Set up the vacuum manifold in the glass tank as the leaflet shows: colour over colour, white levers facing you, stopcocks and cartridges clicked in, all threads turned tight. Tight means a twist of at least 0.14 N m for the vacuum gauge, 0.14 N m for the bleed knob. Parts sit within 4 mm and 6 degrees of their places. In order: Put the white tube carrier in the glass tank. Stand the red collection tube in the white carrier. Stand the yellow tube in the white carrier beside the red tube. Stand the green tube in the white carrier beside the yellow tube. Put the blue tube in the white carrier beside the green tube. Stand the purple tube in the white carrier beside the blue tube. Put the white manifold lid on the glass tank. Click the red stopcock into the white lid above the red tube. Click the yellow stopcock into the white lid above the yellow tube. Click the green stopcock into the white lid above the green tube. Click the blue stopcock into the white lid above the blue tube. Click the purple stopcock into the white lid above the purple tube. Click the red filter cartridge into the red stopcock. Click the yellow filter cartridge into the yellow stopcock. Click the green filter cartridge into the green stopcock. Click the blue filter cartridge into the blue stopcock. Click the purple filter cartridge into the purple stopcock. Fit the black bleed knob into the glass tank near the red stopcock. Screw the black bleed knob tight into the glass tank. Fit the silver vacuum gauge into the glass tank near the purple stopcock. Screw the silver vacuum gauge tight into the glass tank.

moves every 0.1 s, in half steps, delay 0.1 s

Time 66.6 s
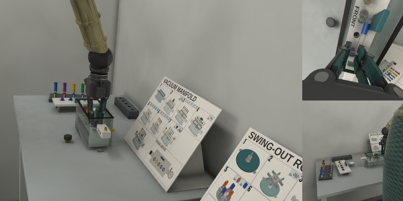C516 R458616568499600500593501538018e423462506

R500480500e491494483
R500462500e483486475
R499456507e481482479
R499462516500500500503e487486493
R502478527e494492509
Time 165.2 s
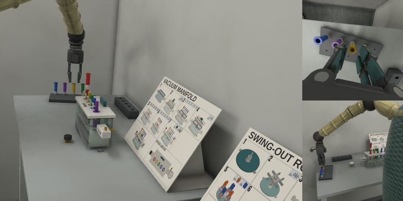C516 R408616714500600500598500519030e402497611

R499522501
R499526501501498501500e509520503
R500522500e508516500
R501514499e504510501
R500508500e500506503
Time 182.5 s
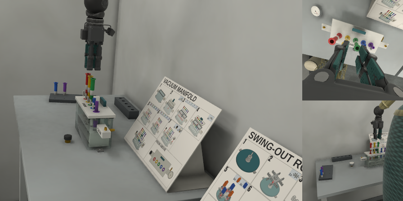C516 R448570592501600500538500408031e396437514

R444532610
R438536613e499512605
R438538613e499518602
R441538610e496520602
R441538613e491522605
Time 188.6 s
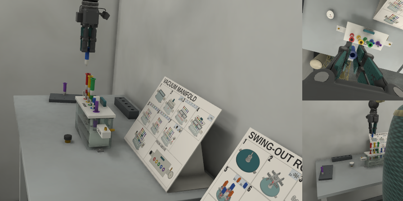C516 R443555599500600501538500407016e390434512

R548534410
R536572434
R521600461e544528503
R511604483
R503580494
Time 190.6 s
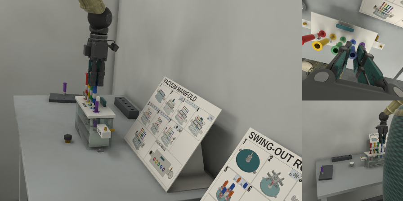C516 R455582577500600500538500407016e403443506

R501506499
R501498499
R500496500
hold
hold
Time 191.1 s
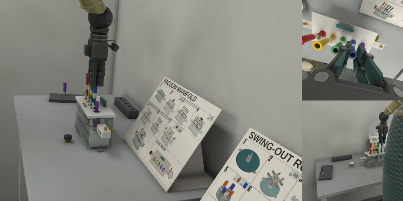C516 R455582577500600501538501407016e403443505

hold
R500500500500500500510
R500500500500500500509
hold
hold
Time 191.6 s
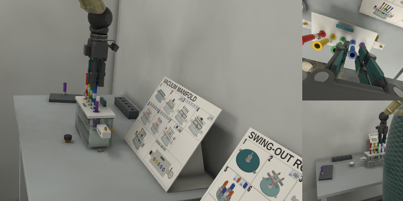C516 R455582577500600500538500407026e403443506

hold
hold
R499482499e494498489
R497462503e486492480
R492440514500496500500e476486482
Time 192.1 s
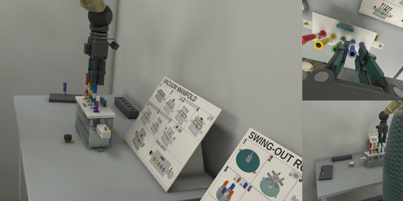C516 R455580577500600500538500407025e402443505

R485432533500490500505e474484492
R473456566500480500500e490490521
R461490595500472500500e511500555
R454516614499466501500e523508577
R448526623500464500500e526514589
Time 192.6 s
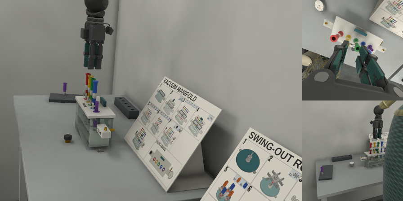C516 R448570593500600500553500415030e399440508

R444530624500464500500e526520591
R446528623500464500500e524524593
R447528624503462500500
R447530627503462500500
R446530625501462501500
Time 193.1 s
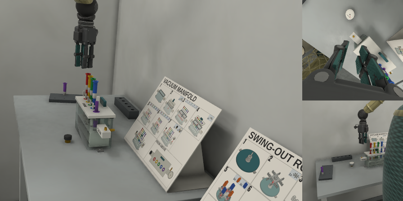C516 R434577627501600499579499439030e405445534

R446530625501462501500e517540594
R446530625503462500500e516546596
R447530624503464500500e509548597
R446530625501464501500
R444530627501464501500
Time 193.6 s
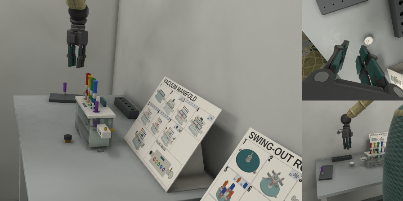C516 R419585661500600499595499469030e408456561

R444532627503472500500e489556601
R447536624503482500500e483558601
R448552617e478564604
R452570610e474572602
R458588598e475580598
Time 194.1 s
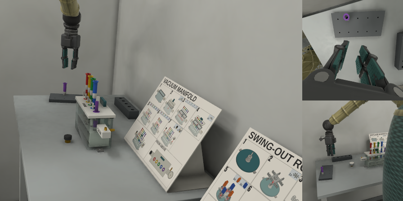C516 R405596693500600499599500487030e404471590

R463596587e475584590
R471584564e479570568
R480560544e484552546
R490530521
R497510506
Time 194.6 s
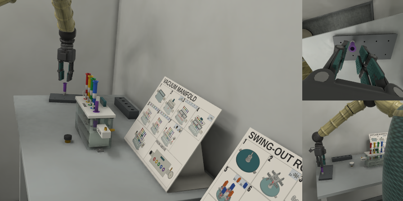C516 R397616712500600499599500487030e398491611

hold
hold
R500514500
R500526500
R500528500
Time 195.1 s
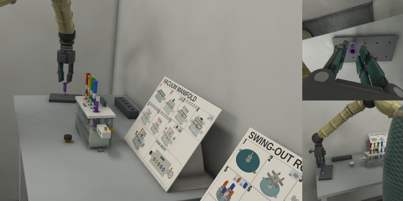C516 R397618712500600500599500487030e398493612

R500522500
R500514500
R501508499
R501504499
hold
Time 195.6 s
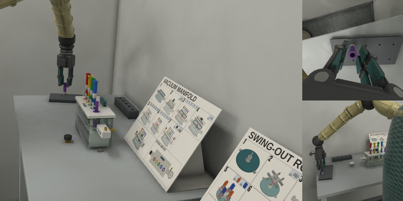C516 R397623712500600500599500487030e398496613

R500500500500500500470
hold
hold
hold
hold
hold
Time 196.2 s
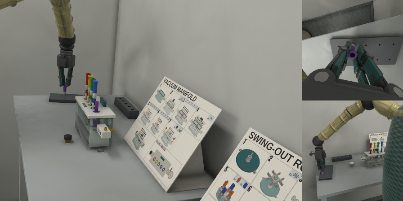C516 R397623712500600500599500487017e398496614

R500482500
R501462496
R507428479e508450466
R516402460e515430445
R527396437e520418425
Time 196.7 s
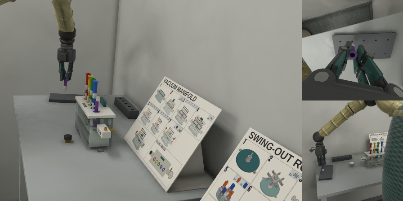C516 R398612709500600500599500487017e398490610

R534408419e525422413
R541424403e529426403
R545440393e531434399
R548448387499502501500e528442396
R549450386499508501500e524446395
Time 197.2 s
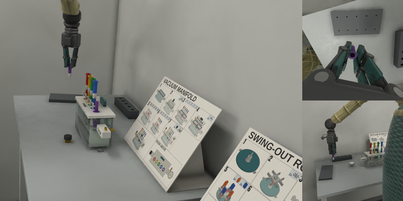C516 R409590684500600501599500487017e405469586

R549452386497518500500e514446397
R549452386497526500500e504446398
R546454386497530500500e500450400
R546454386499532501500e495454398
R549452386499534501500e491456397
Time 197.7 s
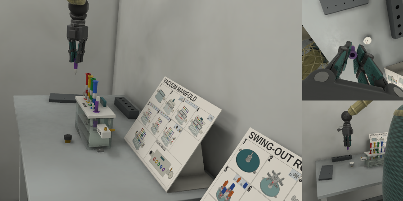C516 R422577654500600501594500467017e408454557

R550452385497532500500e485462397
R550452385497532500500e483464397
R548454387497532500500e480468400
R549452386497532500500e477472400
R547452385497532500500e473476401
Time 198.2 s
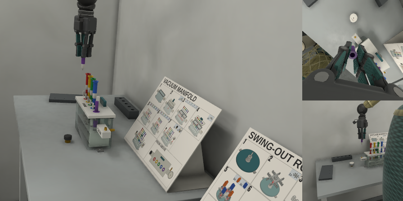C516 R435565623500600501580500440017e404443529

R549452386499532499500e469480403
R549454386497532500500e467484407
R548454387497532500500e467488413
R549460389497532500500e467490419
R548482390499532499500e475496428
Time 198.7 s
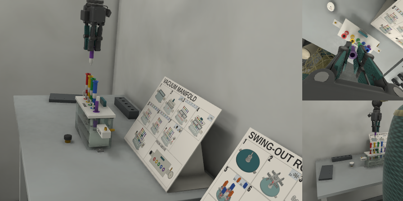C516 R449552592500600501559501419017e396439501

R545512393497530500500e485504441
R538552412497526500500e504512467
R529586436497520500500e521518490
R516604466e536520515
R507604487499504499500e540522528
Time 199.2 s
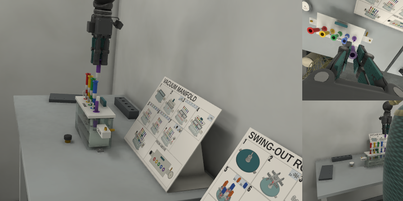C516 R459564569500600500539500408017e395441488

R500580497
R499548499
R497520500
R497506500
hold
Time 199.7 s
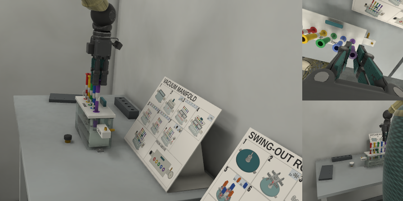C516 R459579568500600500538500408017e403445493

hold
R500502500
R500506500
R499510501
R499512501
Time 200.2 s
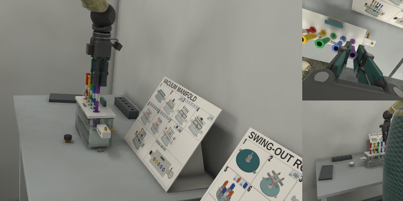C516 R459580568500600500538500408017e403445494

R499514501
R500516500
R500520500
R500522500
R500516500
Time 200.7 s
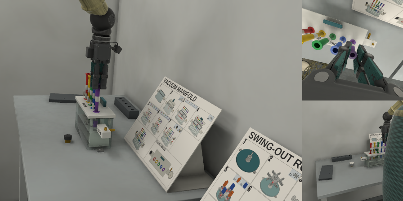C516 R459582568500600500538500408017e404446495

hold
R500506500
R500498500
R500496500
hold
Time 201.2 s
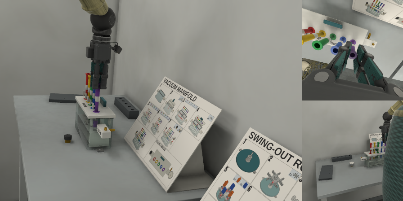C516 R459582568500600500538500408017e404446495

hold
hold
R500500500500500500510
R500500500500500500508
hold
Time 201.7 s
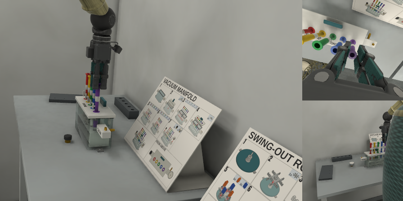C516 R459582568500600500538500408027e404446495

hold
hold
hold
R499482499e494498486
R497462500500502500500e484490479
R489446500500516500500e466476489
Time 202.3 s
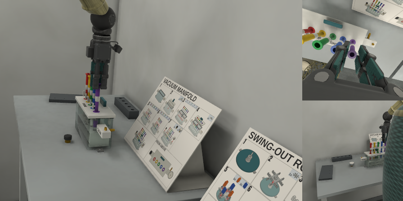C516 R459581568500600500538500408025e403446494

R479440502500534500521e451462502
R463454501500558500500e438452524
R450478497500578500500e433446546
R446502492499586501500e435450565
R445520491499590501500e442456580
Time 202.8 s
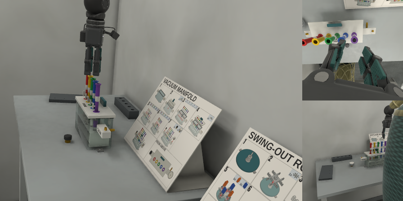C516 R453569567500600501506501400046e389435498

R445554497499592499500e462470602
R446586507499590499500
R452610518499586501500
R464622526500576500500
R474632522500556500500
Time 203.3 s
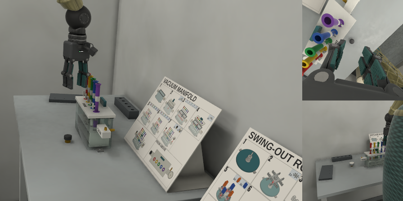C516 R438584567500600500429500430046e383430528

R485630516500534500500
R493628507501516499500
R499614501
R497584500
R499550501
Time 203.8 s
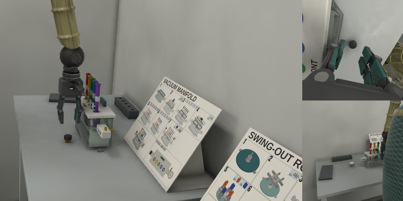C516 R433619571500600499407500462046e403449555

R499522501
R499506501500500500500
hold
hold
R500514500
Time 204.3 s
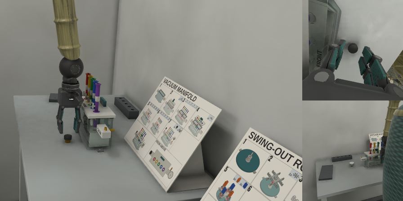C516 R433629572500600499407500462046e408454558

R500530497
R500534497
R500528497
R499518499
R497510500
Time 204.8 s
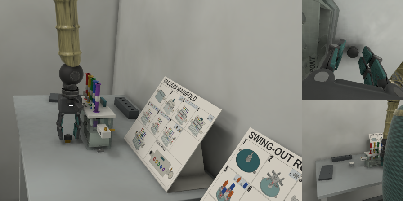C516 R433635571500600499408500462046e412460561

hold
hold
R500500500501500501474
hold
hold
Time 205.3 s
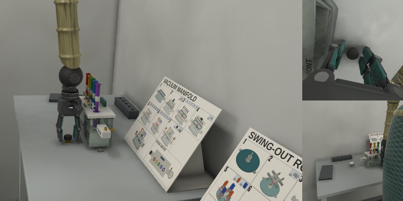C516 R433637571500600500408500462046e413461560

hold
hold
R500498500500500500492
hold
R500500500
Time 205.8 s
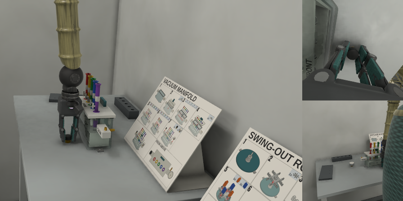C516 R433637571500600500408500462027e414461560

hold
R499496501
R499482501
R497460503500496500500e474466483
R488426516500484500500e449440475
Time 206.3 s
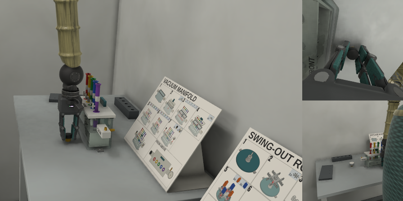C516 R433634571500600500408500462027e413460559

R477396533500468500500e423418470
R461392557500444500500e415420473
R455404579500426500500e426438476
R461426595499414501500e452460481
R472440607499410501500e483482478
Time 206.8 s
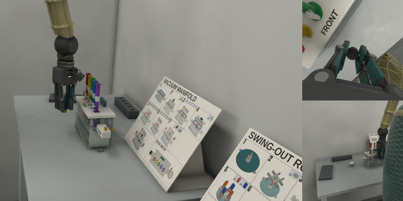C516 R426611583501600500430501429027e394441553

R492446612501408501500e509498470
R512450612503406503500e535514467
R533468607501406501500e563536472
R551492600501408501500
R564522589501412501500
